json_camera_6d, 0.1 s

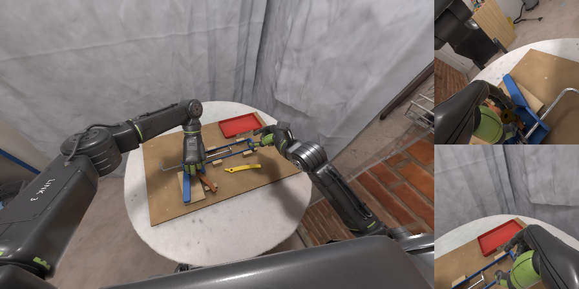R 139 -22 619, -67 16 72, 43 -71 56, 22, tips 15 21 124, 16 73 125, 7 44 74, -10 40 66, -21 39 60. L -96 85 640, 0 61 79, -7 -79 61, 24, tips 15 -27 124, 24 -65 125, 6 -67 126, -10 -41 66, -21 -39 60. Base. Head -9 52. Camera 625, 0 -61 -79
{"right": {"position": [0.139, -0.022, 0.619], "rotation": [-0.599, -0.687, -0.411, 0.432, -0.709, 0.557], "gripper": 0.022, "thumb": [0.015, 0.021, 0.124], "index": [0.016, 0.073, 0.125], "middle": [0.007, 0.044, 0.074], "ring": [-0.010, 0.040, 0.066], "little": [-0.021, 0.039, 0.060]}, "left": {"position": [-0.096, 0.085, 0.640], "rotation": [-0.998, 0.056, -0.042, -0.070, -0.788, 0.611], "gripper": 0.024, "thumb": [0.015, -0.027, 0.124], "index": [0.024, -0.065, 0.125], "middle": [0.006, -0.067, 0.126], "ring": [-0.010, -0.041, 0.066], "little": [-0.021, -0.039, 0.060]}, "base": [0.000, 0.000, 0.000], "head": [-0.158, 0.908]}

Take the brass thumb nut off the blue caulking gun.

{"right": {"position": [0.139, -0.022, 0.619], "rotation": [-0.599, -0.687, -0.411, 0.432, -0.709, 0.557], "gripper": 0.022, "thumb": [0.015, 0.020, 0.124], "index": [0.015, 0.073, 0.125], "middle": [0.006, 0.043, 0.074], "ring": [-0.010, 0.040, 0.065], "little": [-0.021, 0.039, 0.060]}, "left": {"position": [-0.097, 0.085, 0.640], "rotation": [-0.998, 0.056, -0.043, -0.071, -0.788, 0.611], "gripper": 0.007, "thumb": [0.015, -0.034, 0.123], "index": [0.024, -0.062, 0.125], "middle": [0.006, -0.062, 0.124], "ring": [-0.010, -0.041, 0.064], "little": [-0.021, -0.039, 0.059]}, "base": [0.000, 0.000, 0.000], "head": [-0.160, 0.907]}
